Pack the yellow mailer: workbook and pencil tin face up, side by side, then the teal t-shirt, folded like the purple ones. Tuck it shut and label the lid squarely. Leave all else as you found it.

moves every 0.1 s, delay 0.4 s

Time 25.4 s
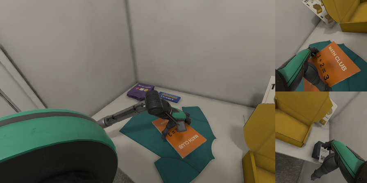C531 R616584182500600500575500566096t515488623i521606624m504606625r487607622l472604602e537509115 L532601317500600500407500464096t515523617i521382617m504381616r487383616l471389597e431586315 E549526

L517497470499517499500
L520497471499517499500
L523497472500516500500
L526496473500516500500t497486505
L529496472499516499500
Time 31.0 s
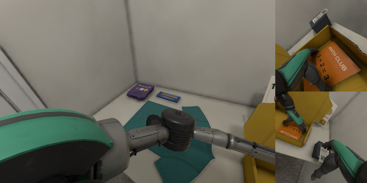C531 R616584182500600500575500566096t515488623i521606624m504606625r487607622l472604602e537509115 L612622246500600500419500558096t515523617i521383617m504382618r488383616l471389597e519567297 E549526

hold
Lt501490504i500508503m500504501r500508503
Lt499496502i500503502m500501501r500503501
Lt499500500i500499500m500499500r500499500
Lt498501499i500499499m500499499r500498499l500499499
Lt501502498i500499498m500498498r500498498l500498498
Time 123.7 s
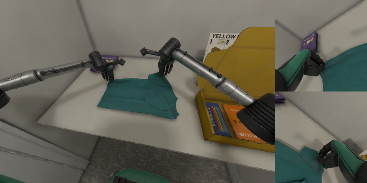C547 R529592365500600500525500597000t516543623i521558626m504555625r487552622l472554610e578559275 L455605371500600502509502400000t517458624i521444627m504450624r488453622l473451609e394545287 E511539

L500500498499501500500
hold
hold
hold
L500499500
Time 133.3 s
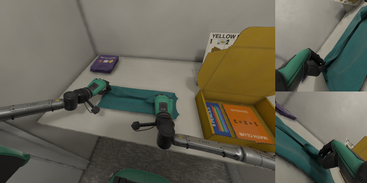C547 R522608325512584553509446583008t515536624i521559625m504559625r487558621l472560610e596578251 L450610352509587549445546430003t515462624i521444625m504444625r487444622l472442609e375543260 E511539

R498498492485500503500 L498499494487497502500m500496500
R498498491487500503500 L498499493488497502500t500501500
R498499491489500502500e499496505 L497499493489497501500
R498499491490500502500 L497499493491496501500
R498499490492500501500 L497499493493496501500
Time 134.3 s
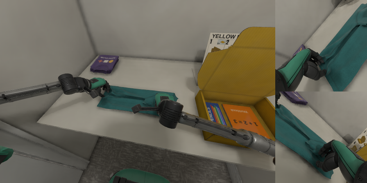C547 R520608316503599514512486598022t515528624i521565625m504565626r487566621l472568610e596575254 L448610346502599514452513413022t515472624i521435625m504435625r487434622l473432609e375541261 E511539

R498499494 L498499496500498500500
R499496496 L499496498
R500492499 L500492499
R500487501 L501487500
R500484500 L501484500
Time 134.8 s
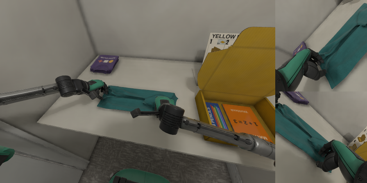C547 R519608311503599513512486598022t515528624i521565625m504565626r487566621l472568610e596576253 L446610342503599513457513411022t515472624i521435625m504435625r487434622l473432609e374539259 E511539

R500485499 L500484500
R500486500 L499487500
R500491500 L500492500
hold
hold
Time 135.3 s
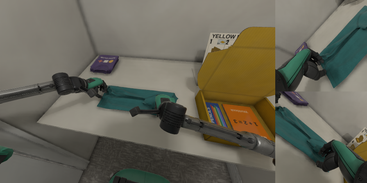C547 R519603311503599513512486598022t515528624i521565625m504565626r487566621l472568610e596575254 L446604342502599513457513411022t515472624i521435625m504435625r487434622l473432609e374538258 E511539

hold
R500500504499501500500t500501500i500499500r500499500l500499500e499497504
R501500509498501500500t500502500i500498500m500498500r500498500l500498500
R501501514497502501500t500505499m500498499
R501501517497502501500t500502500i500498500m500497500r500498500l500497500
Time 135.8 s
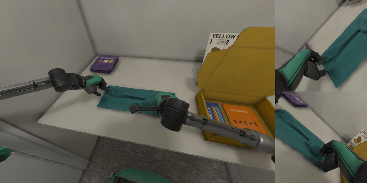C547 R519600311503599513512487598022t515528624i521565625m504565626r487566621l472568610e595574255 L446601342502599513457513411022t515472624i521435625m504435625r487434622l473432609e374537257 E511539

R501502518497502501500t500503499m500499499r500498500
R502503519498502501500t501507498i500496498m500498499r500497500l500497500
R502504518497502501500t500499500i500499500m501500500
R502504518497501501500t500503499i500498499m500499500r500497500l500498500
R503505517497502500500t499497502i500501501m500500501
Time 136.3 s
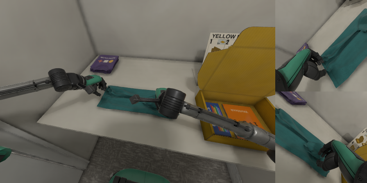C547 R520601319502600508516492598015t515532624i521563625m504562625r487563621l472564610e593573258 L446601342502599513457513411022t515472624i521435625m504435625r487434622l473432609e374537257 E511539

R503505517498502500500t500501501i500497500m500496500r500498500l500498500
R502505517498501501500t500501501i500498501e496496506
R503506517498501501500t500503499i500499500m500499500r500499500
R503507516t501509498i500496499m500498500r500499500
R503509515t500501500i500499500m500501500l500499500
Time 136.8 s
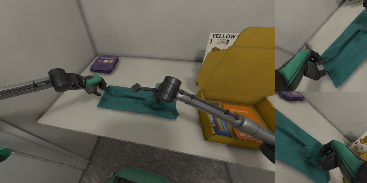C547 R521603327501600502519497598012t515533624i521561625m504561625r487560621l472562610e590573261 L446601342502599513457513411022t515472624i521435625m504435625r487434622l473432609e374537257 E511539

R502511510t500504499i500497499m500499499
R501512504t499497501i500500501m500499500
R499510496t500502500i500499500
R499507489t501506498i500497499m500498500
R498503484t500498501i500501500m500500501
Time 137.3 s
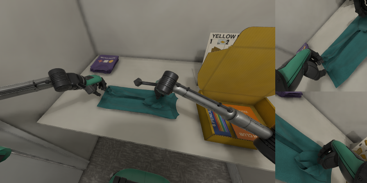C547 R522608335501600500519500598003t516539623i521557625m504559624r487558621l472560610e588572263 L446601342502599513457513410022t515472624i521435625m504435625r487434622l473432609e374537257 E511539

R498501482
R497500481i500502501
R497500481
R498500481
R498499482e505500496
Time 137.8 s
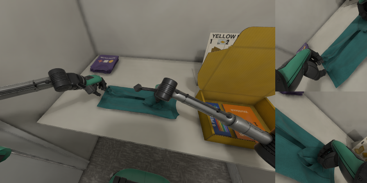C547 R521611330500600501520499598003t515539624i521557625m504558626r487558621l472560610e589575260 L446601342502599513457513411022t515472624i521435625m504435625r487434622l473432609e374537257 E511539

R498499484e504499497
R498498486t500498500i500501500m500501499r500501500l501501500
R497494489
R497490492i500502500l500502500
R496487496i500501500m500501500r500501500
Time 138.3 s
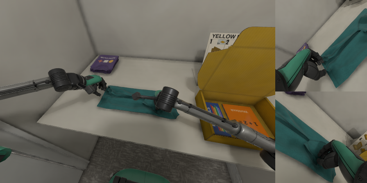C547 R520611320500600501520499598006t515537625i521557625m504558626r487558621l472560610e591576257 L446601342502599513457513411022t515472624i521435625m504435625r487434622l473432609e374537257 E511539

R496487498t500499500i500501500
R497489499
R498492500
hold
hold
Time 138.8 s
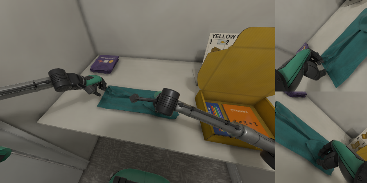C547 R518606316501600501519499598009t515535625i521559625m504559625r487560621l472562610e591575258 L446601342502599513457513410022t515472624i521435625m504435625r487434622l473432609e374537257 E511539

hold
R496498501500497500500t500499500i500501500m500501500r500501500 L500499501499503500500
R490497502500493500500t500498500i500502500m500502500r500502500l500502500 L500498503499506501500t500501500i500499500m500499500r500499500l500499500
R484496503500488500500 L501498505498510501500
R479495504500485500500t500498500i500502500m500502500r500502500l500503500 L501499507498513501500i500498500m500498500r500498500l500498500
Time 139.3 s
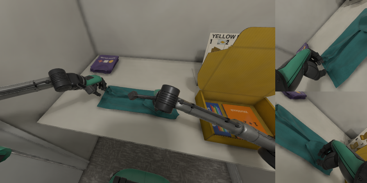C547 R518604316501600501519499598010t515534625i521559625m504559625r487560621l472562610e590575259 L446601342502599513457513411022t515472624i521435625m504435625r487434622l473432609e374537257 E511539

R477495505500483500500t500498500i500502500m500502500r500502500 L502498508498514501500t500501500i500499500
R476496505500483500500t500498500i500502500m500502500r500502500l500502500e494494510 L502498507497513501500t500502500i500499500r500498500l500498500
R476496505500483501500t500498500i500502500m500502500r500502500e493493510 L502498507497513501500i500499500m500499500
R476497505500483501500t500498500i500502500m500502500r500502500l500502500 L501499508498514502500t500502500m500499500
R476497504500484500500t500498500i500502500m500502500r500502500l500502500 L502499508498514502500i500499500m500499500r500499500l500499500e506500514
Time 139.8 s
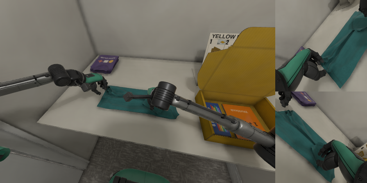C547 R509602318501600501497500600015t515532625i521562625m504562625r487562621l472565610e587574262 L447601344502600510441509420025t515473624i521433625m504433625r487433622l473430609e375538260 E511539

R476498504499484500500t500498500i500502500m500502500r500502500l500502500 L502500507497514501500i500498500m500498500r500499500l500499500
R475498505499483501500t500497500i500502500m500503500r500503500l500502500 L502498508498514501500t500501500l500499500
R475499505500483501500i500502500 L503500507498514501500t500502500r500498500l500498500
R475499505500484500500t501497500i500503500m500503500r500502500l500503500 L503499508498514502500i500499500m500499500
R475499505500484500500r500502500 L503500507497514502500i500499500m500499500
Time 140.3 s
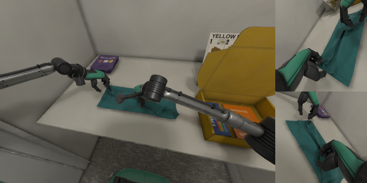C547 R496600321501600500467501594021t515529625i521565625m504565625r487565622l472568610e582571267 L448600348501600504423504437029t515475624i521431625m504431625r487431622l473429609e378539266 E511539

R474499505500483501500t500498500i500502500m500502500r500502500l500503500 L503500507498514500500l500499500
R474500505501483501500t500498500i500502500m500502500r500502500 L503500508500514499500t501501500i500499500m500499500r500499500l500499500
R474501504501484501500r500502500 L503501507500514500500i500499500
R473502504501484501500t500498500i500502500m500502500r500502500l501502500 L503503507500514500500t500502500i500498500m500498500r500499500l500499500
R473503505500484501500 L503503508500514499500i500499500m500499500l500499500
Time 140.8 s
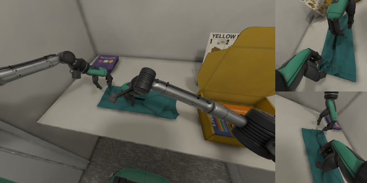C547 R482600323501600499439501579028t515525625i521568625m504569625r487569622l472571610e574569272 L449600352500600500409500459032t514477624i521430625m504429625r487429622l473427609e382542274 E511539

R473504505500483501500t500498500i500502500m500502500r500502500l500502500 L503504508500514499500t500502500i500499500m500499500r500499500l500498500
R473505505501483501500t500498500 L504505507500515500500m500499500
R472505505501484501500t500498500i500502500m500502500r500502500l500502500e476492506 L505505507500515500500i500499500r500498500
R472505504500484501500t500498500e476485508 L505505508500514499500t500501500i500499500m500499500l500499500
R472505505501484501500t500498500i500502500m500502500r500502500l500502500e475481509 L504505508500514499500t500501500i500499500m500499500l500499500
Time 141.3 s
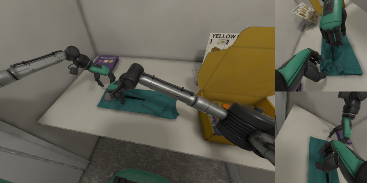C547 R468602326500600500418500557033t515523625i521571625m504571625r487572622l473574610e563567276 L451602356501600500401501484036t515479624i521428625m504428625r487428622l473425609e389545282 E511539

R475506505501485501500m500501500e475483507 L504506507500513500500i500499500
R478505504500487501500m500501500e476487504 L504505506500511500500t500501500i500499500m500499500l500499500
R483504503500491501500e480491501 L503504504501508500500
R488502502501494501500e485494500 L502503503501505500500
R494500501e493496500 L501500501500503500500
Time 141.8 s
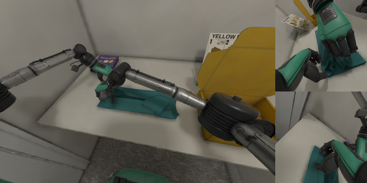C547 R453605329499600501405499530039t515520625i521574625m504574625r487574622l472576610e549560280 L454605360502600500401502511038t515480624i521427626m504426625r487426622l472424609e398548290 E511539

R499500500500499500500 L500500500
hold
hold
R500502499 L500502500
R500505499t500499500i500501500m500501500r500501500l500501500e501499501 L500505500t500501500i500499500m500499500r500499500
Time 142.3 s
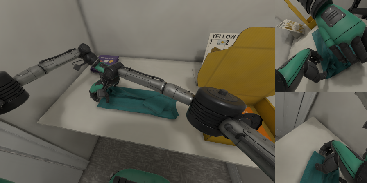C547 R448606330499600501402498520039t515520625i521574625m504574625r487575622l472576610e542556281 L454606362502600500402502520040t515480624i521426626m504426625r487426622l472423609e403549293 E511539

R500508499e501500500 L501508501
R500509500e500502499 L501510501l500499500
R500509500 L501510501
R500509499 L500509501
R500507499 L500506501
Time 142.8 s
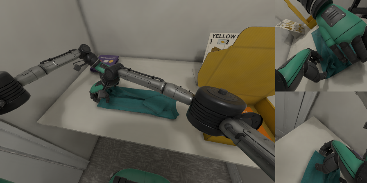C547 R448609330499600501402498520041t515519624i521575625m504575625r487576622l472577610e542556281 L455609362502600500402502520041t515481624i521425626m504425625r487425622l472423609e403550293 E511539

R500504499 L501504501
hold
R500500500
hold
hold
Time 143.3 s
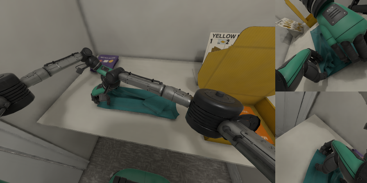C547 R447612329498600500402498520041t515519624i521575625m504575625r487576622l472577610e542558280 L455612363502600500402502520041t515481624i521425626m504425625r487425622l472422609e405552294 E511539

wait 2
L500500500
R500502500 L500502500
R500503500 L500503499
R500503499 L500503499
R501503500t501499500 L500503500
L500503500
L500504500
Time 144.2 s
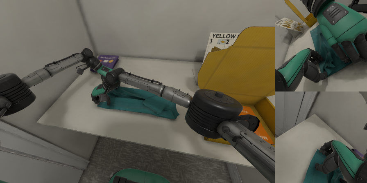C547 R447613330498600500402498520041t515519625i521575625m504575625r487576622l472577610e541558280 L455613363502600500402502520041t515481624i521425626m504425625r487425622l472422609e405552294 E511539

R500503500500500500500i499500500
L499503500
hold
hold
Ri500501500 Li500499500
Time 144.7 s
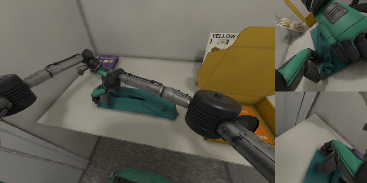C547 R447613330498600501402498519042t515519624i521575625m504575625r487576622l472577610e541559280 L455614363503600500402503520041t515481624i521425625m504425625r487425622l472422609e405553294 E511539

Lm501499500
Li500498500
Rm501500501 Lt501501500
R501503500t501503500i500499500r500496500l500496500 Lt501497500i499500500m499500500r500504500l500504500
Rt501509499i500496500m500498500r500494500l500495500 L500503500t501492499i500503500m500502500r500505500l500506500
Rt501515497i500492499m500496499 Lt501486497i500507499m500504499l500505500
Rt501514497i500492499r500497500l500497500 L500504500t501485497i500508499m500504499r500503500l500503500
Rt501513497i500492498m500495499r500497500l500497500 Lt501486497i500509499m500505499r500503500l500502500
R501503500t501505499i500495499r500497500l500496500 Lt500492498l500503500
Rt500499501i500498500r500496500 Lt500499500i500504500m500503500r500503500l500504500
Rt499496502i500500501m500499501r500497500l500497500 Lt499504502m500502501r500504500l500504500
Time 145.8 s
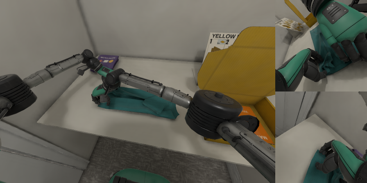C547 R447613330498600501402498520028t515528623i521570625m504573625r487570622l472572610e541559280 L455614363503600500402503520029t516472623i521428625m504428624r487429622l472428609e405553294 E511539

Rt499495502i500501501 Lt499506502i500500501m500501501
R500503500r500498500l500498500 Lt499506502r500503500l500502500
R501504500t500496501r500499500 Lr500501500
Rt500495501i500502501r500502500l500502500 L499504500t500505501i500498500m500499500r500498500l500498500
Rm500499501r500503500 Lt500505501i500499500r500496500l500497500
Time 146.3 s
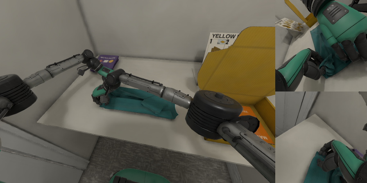C547 R447613330498600501402498520019t516533623i520566624m504569624r487566622l472568610e542559280 L455614363503600500402503520016t516465622i521434624m504432624r487434622l472433609e405553294 E511539

Rt500495501r500503500l500504499 Lm500500501l500496500
R502503500t500497501i501501500m500501500r500499500l500499499 Lt500501501i500497501m500499501r500501500l500501500
Rt500505499i500498499m500499499r500496500l500496500 L500504500t501493499i500501500m500501500r500503500l500503500
Rt501511498i500494499m500497499 Lt501484496i500505499m500503499
Rt501515496i500492498m500496499 Lt502481494i500508498m500504498r500502500l501502500
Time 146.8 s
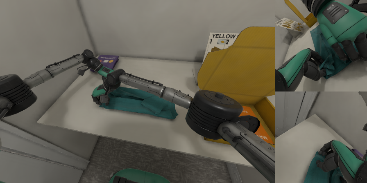C547 R447613330498600501402498520022t515530623i520566625m504569625r487567622l472568610e542559280 L455614363503600500402503520024t515472624i521434624m504432624r487433622l472432609e405553294 E511539

Rt502515495i500492498m500496499 L499503500t501485495i500508499m500504499r500502500l501502500
R501503501t501512496i500493498m500496499r500498500l501498500 Lt501491497m500503500r500502500
R501503501i500494499 L499503500i500505499m500503500r500502500l500502500
R501503500t501507498m500497500r500498500l500498500 L499504500t500495499i499505499m500503500r500503500l500503500
Rt501508497i500493498m500497500r500497500l500498500
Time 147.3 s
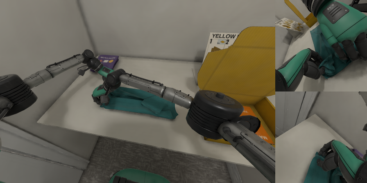C547 R448613329498600501402498520009t516539621i521561624m504566624r487563622l472565609e542559280 L456614363503600500402503520005t516457620i521438623m504436623r487436622l472434609e405553294 E511539

Rt501507497l500498500 Lt500496499r500502500l500502500
R501504501t501508497m500497500r500497500l500498500 Lt501494497i500507498m500504499r500502500l500502500
Rt501509497i499493498
R502504500l500499500 L500504500t501493497
Ri499492498m500497500r500499500l500498500 Ll500501500
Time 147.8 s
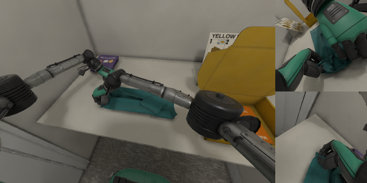C547 R448614330498600501402498520002t516543621i521559624m504562623r487560622l472562609e542559280 L456614363503600500402503520000t516454620i520440624m504439624r487440622l473438609e405553295 E511539

Rt501510496m500497499r500499500 Li500507498r500501500
R502503501i500491497r500498500 L500503500
R502504501i500491497m500497499l500499500 Lm500503499
L500504500t500492497
hold
Rt501511496
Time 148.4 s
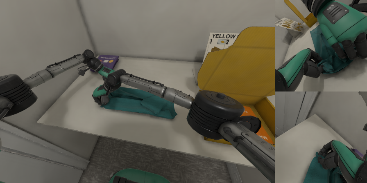C547 R448613329498600501402498519001t516544621i520559624m504560624r487558622l472559609e543559280 L456614363503600500402503520000t517455620i521440624m504440624r487442622l472440609e405553295 E511539

Ri500490497m500497499 Li499508498
Rl500499500 L500503500
Rr500499500
Rt501512495m500496499 Lt501491497m500504499r500501500l500501500
hold
Rr500499500
Ri499489497l500499500 Lt501490496i500509497r500501500l500501500
R499503501 L497503501
R495503502 L493503501
R490501503t501513495i499489496m501496499r500498500 L487501502
R485498503l500499500 L482497504m501504498
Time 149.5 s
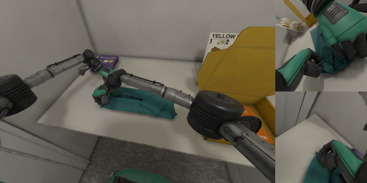C547 R448613330498600501402498520000t516544622i521558625m504559624r487556622l472557609e543559280 L456614363503600500402503520000t517455621i521441624m504440625r487443622l472441609e405553295 E511539

R485492503t501514494 L482492504
R489486502m500496499e489485502 L488485503
R494481501t501514494e496482504 L494480501
R498478500e500485504 L498478500
R501478499i500488496m500496498 L501478499
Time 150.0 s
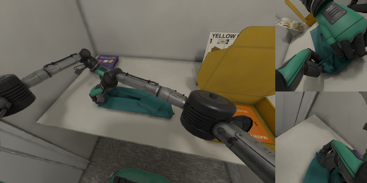C547 R443611330498600500402498519000t516543622i521558625m505558624r487554622l472556609e537557279 L449612364502600500402502520000t517455621i521440625m504441624r487444622l472442609e404552293 E511539

R505478500t501515494l501499500 L505478499
R508479499r500499499 L508479499
R511479498e516489505 L511480498
R513481497m500495498e518485506 L513481497
R514482498499500501500e518485505 L514481497
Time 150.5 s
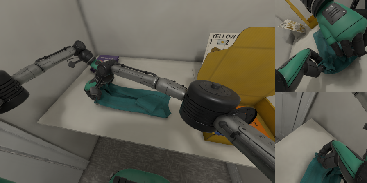C547 R443600331498600501402498520000t516543622i522557626m504558624r487554622l472555609e537551282 L450600364502600500402502520000t517455621i521440625m505441624r487444622l472442609e402548293 E511539

R514482498 L514482498
R515483497l500499500 L515483497
R516484496i498488495 L517485496
R517484497 L517485497
R518486497 L518486497
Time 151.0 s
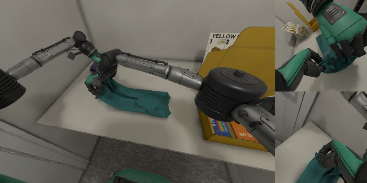C547 R449591329498600500402497520000t516543623i522557626m504557624r487553621l473555609e547544284 L456591363502600500402502520000t517455621i521440625m505441624r487444622l472442609e402545294 E511539

R519488496 L519487496e504493504
R520489496 L520489496500500501500
R520490496500500502500 L520491496500500502500
R521491496500500503500e526499496 L521492496500500503500
R522492496500500504500e527499495 L522492496501500504500
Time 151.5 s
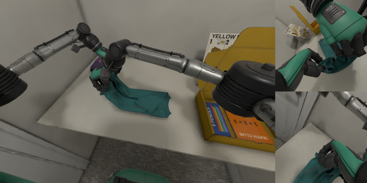C547 R458583327498600500402498520000t516543622i521558626m504557624r487553621l473554609e557541284 L465584361502600500402502520000t517455621i521440625m505441624r487444622l472442609e404542296 E511539

R522493496500500504500 L523492496501500504500
R522494495501500504500 L522493495501500504500
R523496495501500504500e524511491 L523495495501500504500
R523497495500500504500 L523497495501500504500
R523499495500499503500 L523499495500500504500
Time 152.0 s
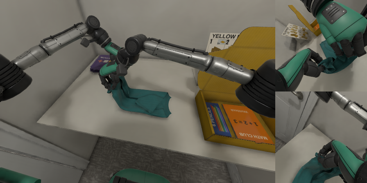C547 R470579325492600501402492520000t516543622i521558626m504557624r487553621l473554609e571541282 L476579359496600500402496520000t517455621i521440625m505441624r487444622l472442609e409540299 E511539

R523501496500499503500 L523500496501500503500
R523501496500500504500 L522500496501500503500
R523502495500500504500 L523500495501500504500
R522502495500500504500 L522501495501500504500e515493506
R519502496500500503500 L519503496501500503500e513494505
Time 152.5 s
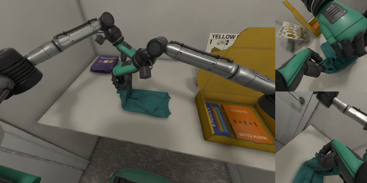C547 R483578323484599503403484519000t516543622i521558626m504557624r487553621l473554609e584546276 L489578356488599502403488520000t517455621i521440625m505441624r487444622l472442609e416539302 E511539

R515503497500500502500 L515503497501499502500e512498505
R511502498500500502500 L511502498500500502500
R507502499 L506501498500500501500
L503500499
hold
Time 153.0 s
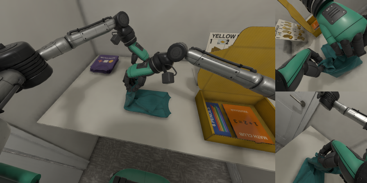C547 R492579321478598504404478519000t516544622i521558626m504557624r487553621l473554609e593550269 L499579354482598503403482519000t517455621i521440625m505441624r487444622l472442609e424536305 E511539

hold
hold
R504501499500500501500 L504501499500500501500
R509503497 L509503498500500502500
R515505496501500503500 L514506497501500503500
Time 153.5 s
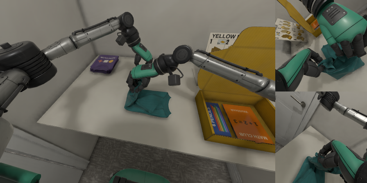C547 R494579321477597503405477519000t516544622i521558626m504557624r487553621l473554609e595551268 L500579354482598503404482519000t517455621i521440625m505441624r487444622l472442609e425536305 E511539

R518507496501500504500 L517508496501500504500
R519510496501500504500e515507483 L519509496501500504500
R518511496500500504500e514506483 L518509496501500504500
R517511496500500505500 L517510496501500504500
R517512496501500505500 L517512496501500505500
